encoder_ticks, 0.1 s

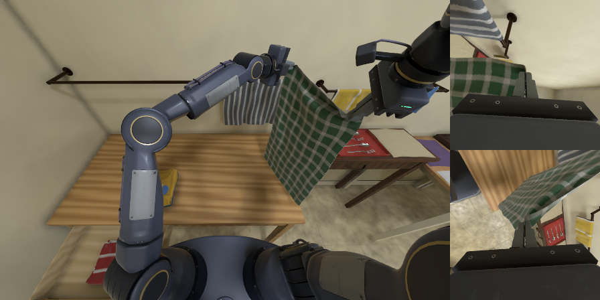R joints -105 25 -132 77 7 91 -103, 361 -325 1374, 35 -5 -94, 91 -22 35, 2. L joints -24 52 38 49 -36 23 85, 639 -235 1389, 60 -77 -19, 12 -15 98, 2. Torso joints 586. Base. Head 0 49. Camera 51 -1 1597, 66 0 -75, 0 -100 0
850,2330,547,2919,2131,3087,875,2,1779,2642,2475,2600,1633,2308,3016,2,586,0,0,2048,2048,2603

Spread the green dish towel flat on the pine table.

839,2332,519,2925,2131,3090,858,0,1753,2685,2502,2552,1587,2317,3028,0,587,0,0,2048,2047,2603
